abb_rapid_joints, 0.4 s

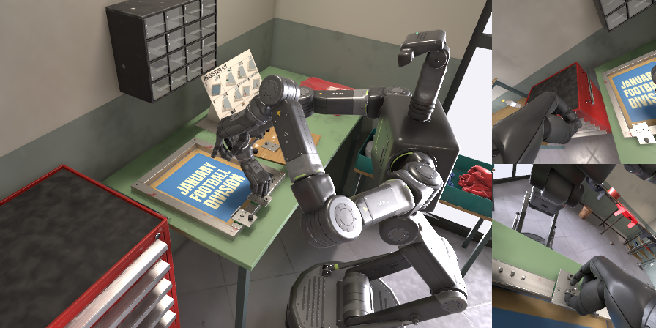R joints 83 8 -94 60 121 -86 -100, 447 18 62, -1 0 -100, -85 53 0, 7, tips 15 31 124, 15 63 126, 6 44 74, -10 40 66, -22 40 59. L joints 103 49 -61 99 74 -101 45, 501 250 402, 0 0 -100, -100 0 0, 0, tips 12 -47 122, 21 -46 124, 5 -51 125, -12 -51 122, -28 -88 110. Torso joints 288. Base. Camera 343 1019 975, 12 -78 -61, -98 -19 5
T_ROB_R: MoveAbsJ [82.5,8.2,-93.6,59.6,121.0,-86.2,-100.5], vmax, fine, tool0;
T_ROB_R: g_MoveTo 7.1;
T_ROB_R: Set_thumb [15.2,31.1,124.2];
T_ROB_R: Set_index [15.4,62.8,125.5];
T_ROB_R: Set_middle [6.3,43.7,74.1];
T_ROB_R: Set_ring [-9.7,40.2,66.1];
T_ROB_R: Set_little [-21.6,39.5,59.2];
T_ROB_L: MoveAbsJ [103.5,48.8,-61.0,99.2,74.3,-101.0,44.6], vmax, fine, tool0;
T_ROB_L: g_MoveTo 0.0;
T_ROB_L: Set_thumb [12.3,-47.0,121.8];
T_ROB_L: Set_index [20.8,-45.6,123.6];
T_ROB_L: Set_middle [5.3,-51.2,125.3];
T_ROB_L: Set_ring [-12.1,-50.8,121.7];
T_ROB_L: Set_little [-27.6,-88.1,109.6];
Set_torso [288.1];
Set_base [0.0,0.0,0.0];

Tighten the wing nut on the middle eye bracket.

T_ROB_R: MoveAbsJ [83.1,19.8,-95.8,77.6,117.6,-61.6,-67.9], vmax, fine, tool0;
T_ROB_R: g_MoveTo 6.6;
T_ROB_R: Set_thumb [15.0,31.1,124.1];
T_ROB_R: Set_index [15.3,63.0,125.5];
T_ROB_R: Set_middle [6.2,43.5,73.6];
T_ROB_R: Set_ring [-9.7,40.2,65.6];
T_ROB_R: Set_little [-21.3,39.6,58.4];
T_ROB_L: MoveAbsJ [103.7,48.7,-60.9,99.2,74.4,-101.2,44.5], vmax, fine, tool0;
T_ROB_L: g_MoveTo 0.6;
T_ROB_L: Set_thumb [21.1,-82.4,98.2];
T_ROB_L: Set_index [19.0,-27.4,113.1];
T_ROB_L: Set_middle [4.9,-38.3,118.3];
T_ROB_L: Set_ring [-12.2,-51.2,121.8];
T_ROB_L: Set_little [-27.5,-87.5,110.1];
Set_torso [287.0];
Set_base [0.0,0.1,0.0];
